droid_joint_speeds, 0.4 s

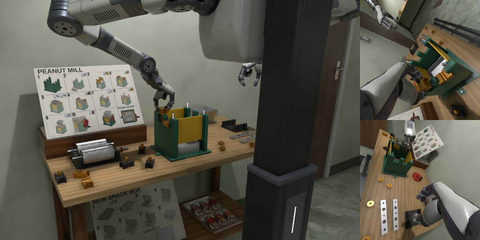R joints 18 93 -45 111 118 -37 -57, 406 -389 1048, 0 0 -100, 58 82 1, 39, tips 15 20 124, 23 73 125, 6 73 125, -10 41 66, -22 39 59. L joints 78 42 -116 112 53 -25 -9, 446 66 970, 31 1 -95, 2 100 2, 24, tips 15 -26 124, 24 -65 125, 7 -65 125, -10 -43 56, -22 -42 51. Torso joints 876. Base. Camera -586 644 1261, 81 -52 -28, -54 -84 1

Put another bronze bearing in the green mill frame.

[0.00, 0.00, 0.00, 0.00, 0.00, 0.00, 0.00, 0.60, 0.000, 0.000, 0.000, 0.000, 0.000, 0.000, 0.000, 0.000, 0.000, 0.000, 0.000, 0.000, 0.000, 0.000, 0.000, -0.18, -0.03, 0.03, -0.13, -0.15, 0.08, 0.01, 0.91, 0.000, 0.000, 0.000, 0.000, 0.000, 0.000, 0.000, 0.000, 0.000, 0.000, 0.000, 0.000, 0.000, 0.000, 0.000, 0.000, 0.000, 0.000, 0.000]
